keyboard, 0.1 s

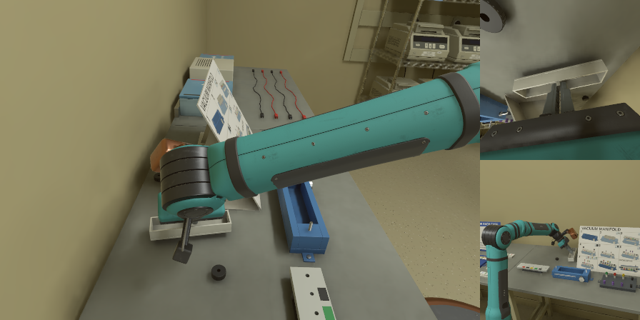R -77 417 445, -11 83 55, -98 0 -20, 5. Base. Camera 468, 3 52 86, 100 -6 0

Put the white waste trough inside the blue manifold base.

> d13 r6 s9 k1 q3 l1 x5
